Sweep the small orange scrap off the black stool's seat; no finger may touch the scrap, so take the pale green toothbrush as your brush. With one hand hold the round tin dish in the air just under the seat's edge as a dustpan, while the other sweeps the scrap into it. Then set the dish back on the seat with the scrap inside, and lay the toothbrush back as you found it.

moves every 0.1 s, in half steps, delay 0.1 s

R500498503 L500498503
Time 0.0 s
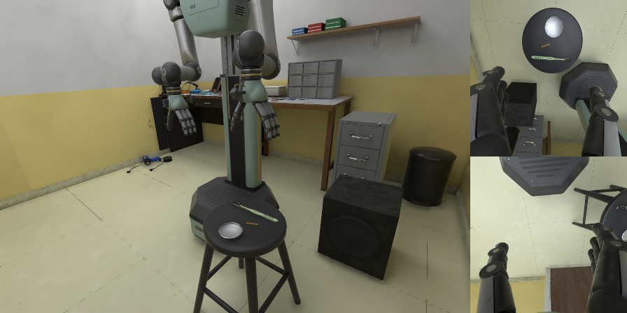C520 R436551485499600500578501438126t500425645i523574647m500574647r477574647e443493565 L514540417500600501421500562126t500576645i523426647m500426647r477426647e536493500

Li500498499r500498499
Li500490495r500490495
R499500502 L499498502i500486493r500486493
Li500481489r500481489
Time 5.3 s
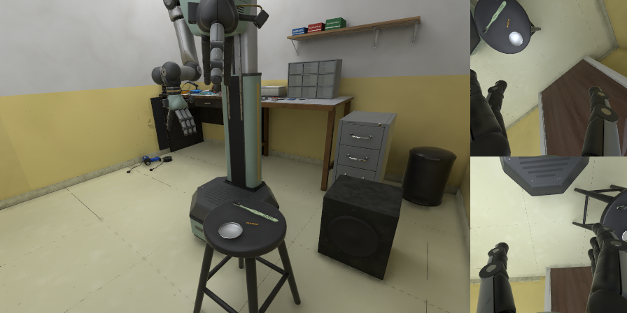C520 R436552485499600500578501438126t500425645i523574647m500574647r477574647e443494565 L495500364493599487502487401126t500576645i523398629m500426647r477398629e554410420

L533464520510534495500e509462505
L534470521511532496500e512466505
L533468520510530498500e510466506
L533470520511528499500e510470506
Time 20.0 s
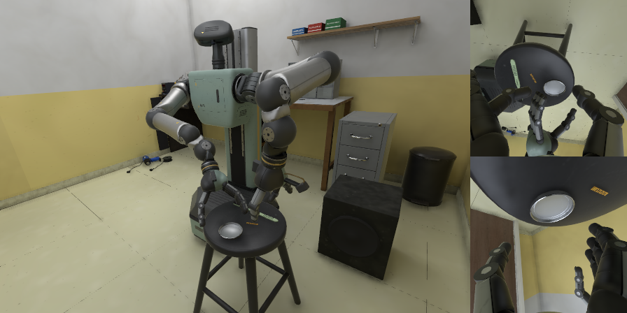C520 R488601396527571435596488527121t500430645i523569647m500569647r477569647e412541494 L519586382488598518437507423055t500544642i523398629m500471631r477398629e567497428

Lt500491488m500505500
Lt500491490m500505500
Lt500491494
Lt500492498m500503500
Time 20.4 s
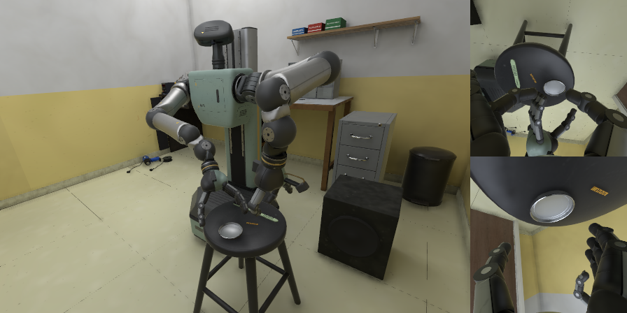C520 R488601396527571435596488527121t500430645i523569647m500569647r477569647e412541494 L519586382488598518437507423036t500531629i523398629m500478631r477398629e567497428

Lt500493500
Lt500494500
R500508500 Lm500502499
R500528497 Lt500495498i500504503m500506497r500504503
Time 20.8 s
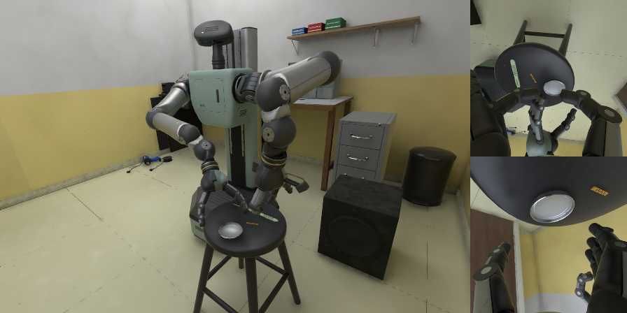C520 R488602395527571435596488527121t500430645i523569647m500569647r477569647e412541494 L519586382488598518437507423027t500524629i523398629m500479631r477398629e567497428

R501544496 Lt500499500i500499500m500499500r500499500
R500546497 Lt500499500m500498501
R500540500 Lt500500501
R500530500
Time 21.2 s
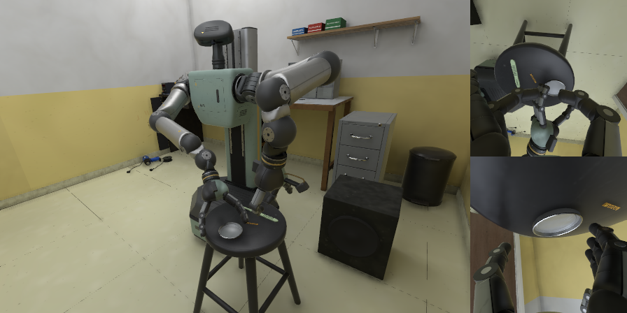C520 R488612394527571435596488527121t500430645i523569647m500569647r477569647e415546495 L519586382488598518437507423025t500523629i523398629m500480630r477398629e567497428

R499520502
hold
hold
R500502503
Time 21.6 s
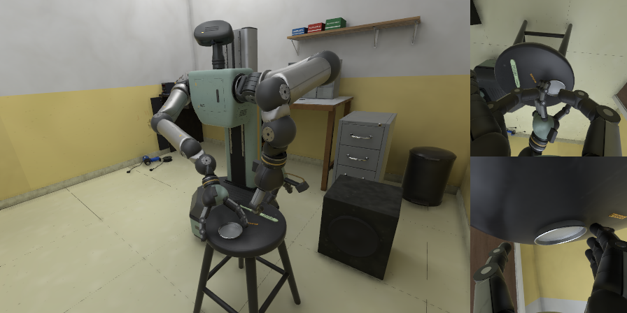C520 R488614394528570435595487527121t500430645i523570646m500569647r477569647e416547496 L519586382488598518437507423026t500523629i523398629m500479631r477398629e567497428

Ri500499501
hold
R500504503
Ri500498501
hold
hold
R502504501i500497501
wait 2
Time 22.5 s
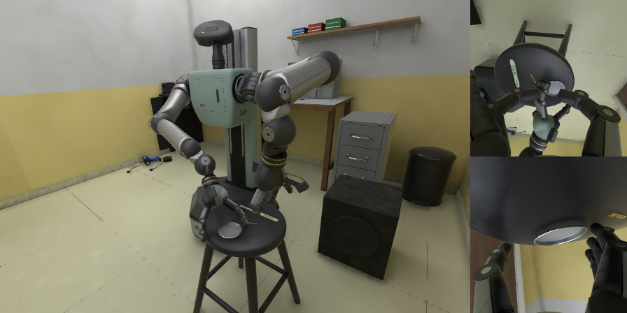C520 R488614394529570435595486527121t500430645i523570646m500569647r477569647e416547496 L519586382488598518437507423026t500523629i523398629m500479631r477398629e567497428

Ri500496501
hold
hold
hold
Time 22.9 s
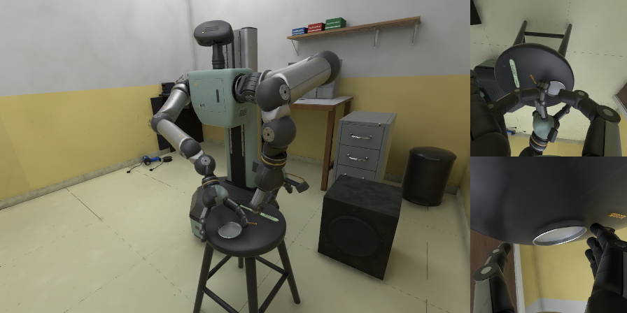C520 R488614394529570435595486527121t500429645i523570646m500569647r477569647e416547496 L519586382488598518437507423026t500523629i523398629m500479631r477398629e567497428

Ri500495502
hold
hold
Ri500494502
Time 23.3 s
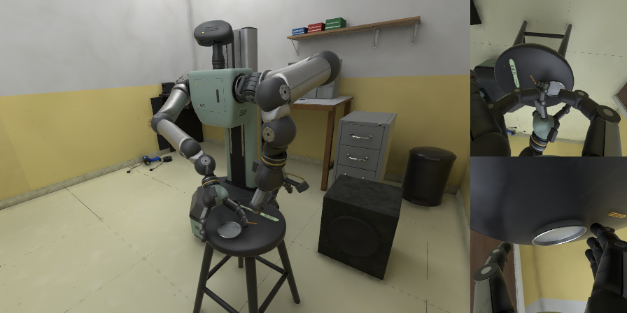C520 R488614394529570435595486527121t500429645i523570646m500569647r477569647e416547496 L519586382488598518437507423026t500523629i523398629m500479631r477398629e567497428

hold
hold
Ri500493502
hold
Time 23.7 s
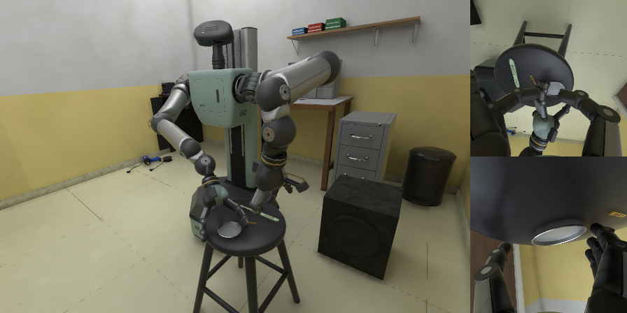C520 R488614394529570435595486527121t500429645i523570646m500569647r477569647e416547496 L519586382488598518437507423026t500523629i523398629m500479631r477398629e567497428

hold
Ri500493502
hold
Ri500492502
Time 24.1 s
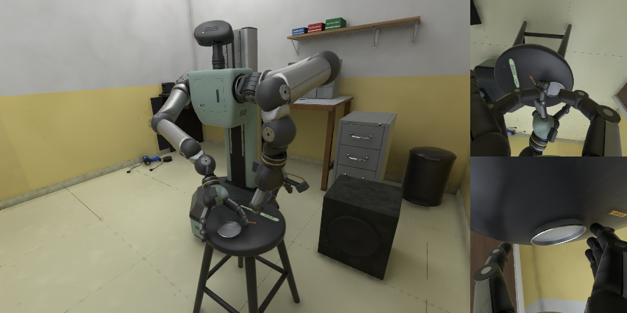C520 R489614394529570435595486527121t500429645i523570646m500569647r477569647e416547496 L519586382488598518437507423026t500523629i523398629m500479631r477398629e567497428

hold
Ri500492503
hold
Ri500492503
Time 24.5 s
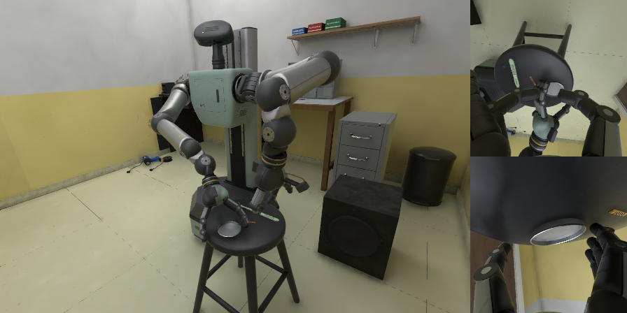C520 R489614394529570435595486527121t500429645i523570646m500569647r477569647e416547496 L519586382488598518437507423026t500523629i523398629m500479631r477398629e567497428

hold
hold
Ri500491502
hold
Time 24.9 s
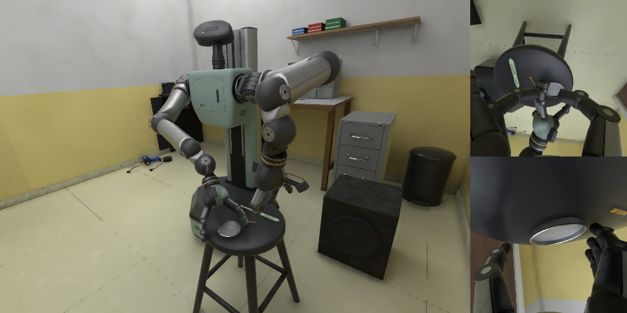C520 R489614394529570435595486528121t500429645i523570647m500569647r477569647e416547496 L519586382488598518437507423026t500523629i523398629m500479631r477398629e567497428

hold
hold
Ri500491503
hold
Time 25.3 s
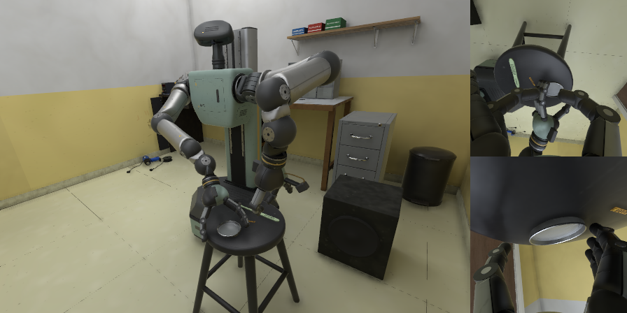C520 R489614395529570435595486528121t500429645i523569646m500569647r477569647e416547496 L519586382488598518437507423026t500523629i523398629m500479631r477398629e567497428

hold
R497504500
hold
hold
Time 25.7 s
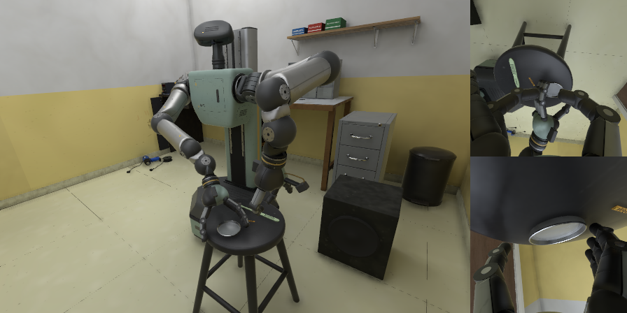C520 R489614395529570435595486528121t500429645i523569647m500569647r477569647e416547496 L519586382488598518437507423026t500523629i523398629m500479631r477398629e567497428

hold
hold
hold
Ri500490502
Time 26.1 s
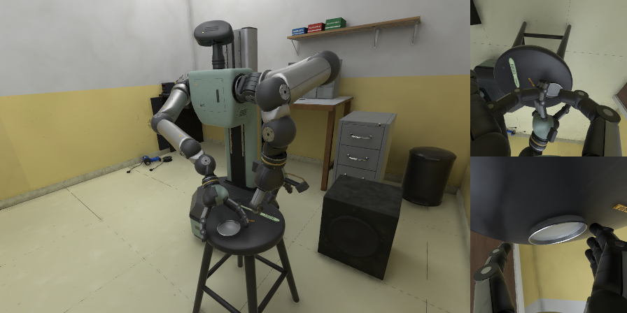C520 R489614395529570435595486528121t500429645i523569647m500569647r477569647e416547496 L519586382488598518437507423026t500523629i523398629m500479631r477398629e567497428

hold
Ri500490503
hold
hold
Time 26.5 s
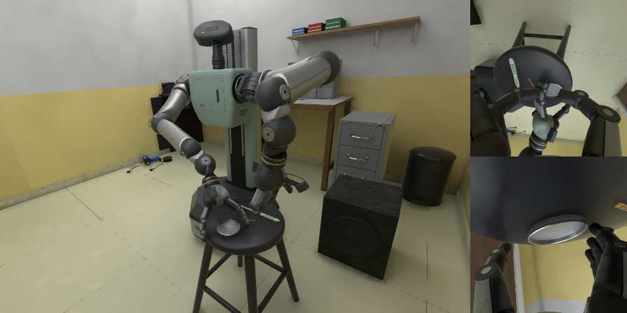C520 R489614395529570435595486528121t500429645i523569647m500569647r477569647e416547496 L519586382488598518437507423026t500523629i523398629m500479631r477398629e567497428

hold
hold
hold
hold
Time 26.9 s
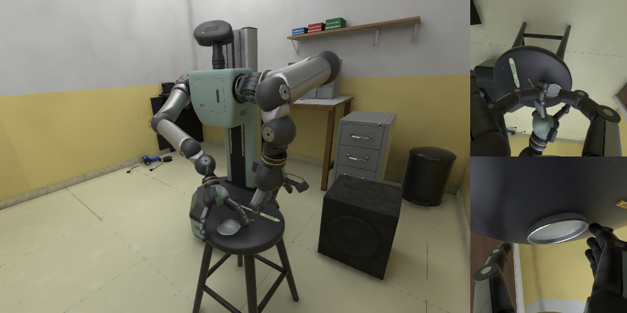C520 R489614395529570435595486528121t500429645i523569647m500569647r477569647e416547496 L519586382488598518437507423026t500523629i523398629m500479631r477398629e567497428

hold
hold
hold
hold
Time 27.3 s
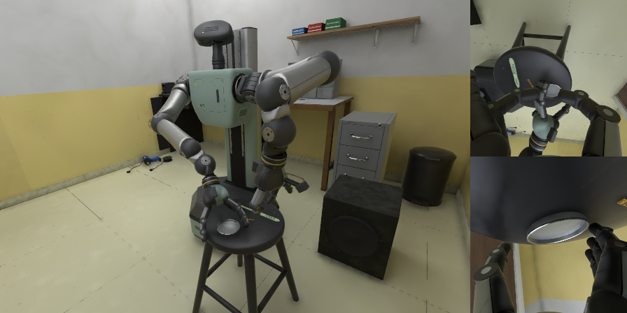C520 R489614395529570435595486528121t500429645i523569647m500569647r477569647e416547496 L519586382488598518437507423026t500523629i523398629m500479631r477398629e567497428

hold
Ri500491502
hold
hold
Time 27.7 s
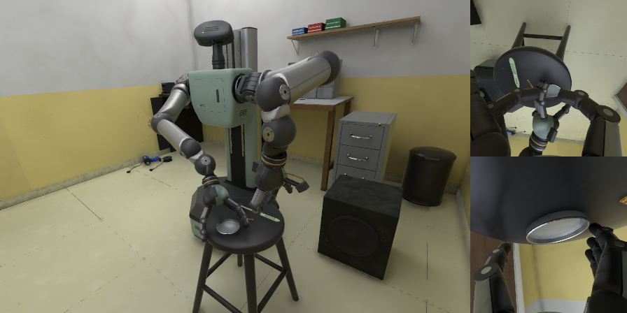C520 R489614395529570435595486528121t500429645i523569647m500569647r477569647e416547496 L519586382488598518437507423026t500523629i523398629m500479631r477398629e567497428

hold
hold
hold
hold
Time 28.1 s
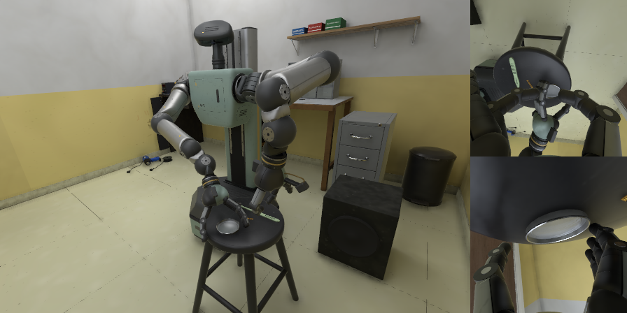C520 R489614395529570435595486528121t500429645i523569646m500569647r477569647e416547496 L519586382488598518437507423026t500523629i523398629m500479631r477398629e567497428

hold
Ri500491503
hold
hold
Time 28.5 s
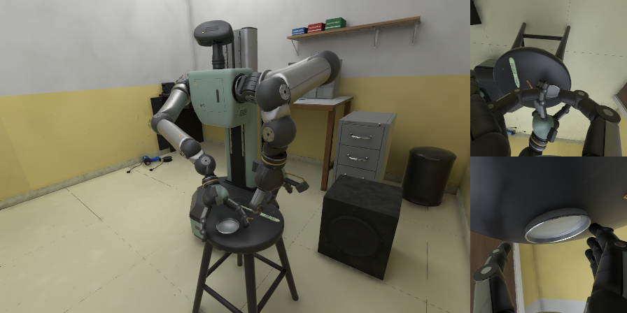C520 R489614395529570435595486528121t500429645i523569647m500569647r477569647e416547496 L519586382488598518437507423026t500523629i523398629m500479631r477398629e567497428

hold
R497498500
R497492500
hold
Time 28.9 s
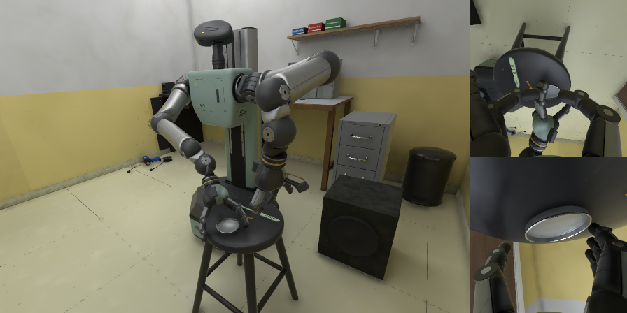C520 R488614394529571435595486527121t500429645i523565648m500569647r477569647e416547496 L519587382488598518437507423026t500523629i523398629m500479631r477398629e567497428

R499496502497500503500i500495501
Ri500498500
Ri500499500
R499498504i500501500
